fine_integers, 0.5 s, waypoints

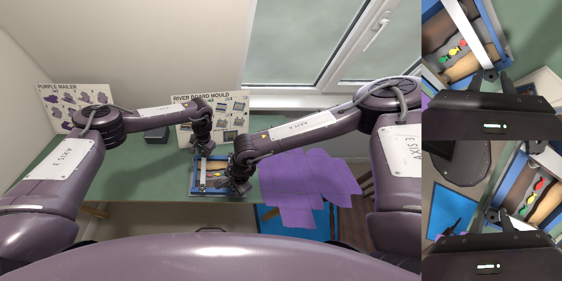R 343 -103 81, 0 0 -100, 85 52 0, 36. L 518 36 81, 0 0 -100, 55 84 0, 40. Base. Head 0 52. Camera 132 -1 695, 61 0 -79, 0 -100 0
34329,-10339,8120,15309,27403,-41,3585,51795,3588,8137,-9002,-30081,-55,3977,0,0,0,6,9091

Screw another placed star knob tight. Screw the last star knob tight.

34345,-10342,8069,17975,25764,-53,1760,51767,3535,8056,-11960,-29033,-66,1778,0,-7,-4,8,9091
